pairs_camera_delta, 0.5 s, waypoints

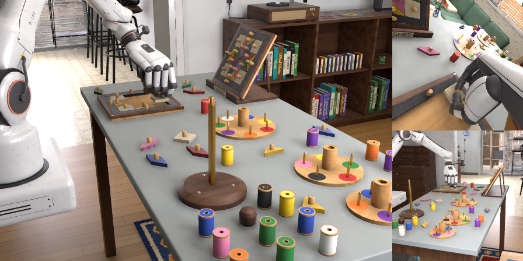R -119 -106 1479, 6 94 34, 80 16 -58, 0, tips 24 51 154, 26 79 157, 9 64 89, -14 61 79, -31 59 72. Base. Camera 1246, -1 -93 -37

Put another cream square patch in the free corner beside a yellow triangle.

position x=+0 y=+6 z=+2 rotation rx=+0.3 ry=+1.1 rz=+0.1 grip=+1 thumb thumb_x=+1 thumb_y=+5 thumb_z=-3 index index_x=+1 index_y=-6 index_z=-3 middle middle_x=+0 middle_y=+0 middle_z=+0 ring ring_x=+0 ring_y=+0 ring_z=+0 little little_x=+1 little_y=-1 little_z=+1 | base forward=+0 left=+1 turn_left=+0.0
